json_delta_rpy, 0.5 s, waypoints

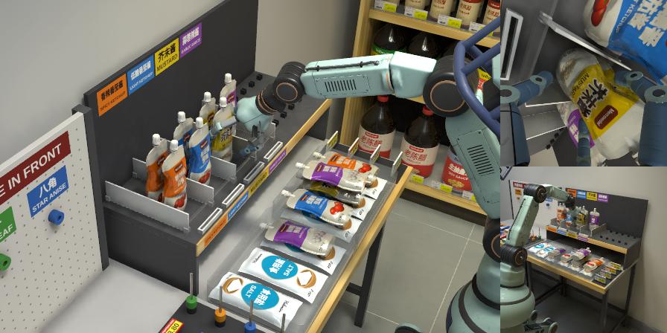R 663 43 262, 62 -1 -79, 79 -1 62, 92, tips 0 -54 147, 47 27 146, -46 27 146. Base. Camera 9 1290 1214, 34 -72 -60, -89 -46 4

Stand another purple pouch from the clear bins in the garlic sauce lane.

{"arm": {"position": {"x": -45.3, "y": 0.7, "z": 20.3}, "rotation": {"roll": -0.1, "pitch": 8.1, "yaw": 0.0}, "grip": 0.71, "thumb": {"thumb_x": 0.0, "thumb_y": -4.5, "thumb_z": 0.0}, "index": {"index_x": 3.9, "index_y": 2.4, "index_z": 0.0}, "middle": {"middle_x": -4.7, "middle_y": 2.3, "middle_z": 0.0}}, "base": {"forward": 0.0, "left": -0.1, "turn_left": 0.0}}
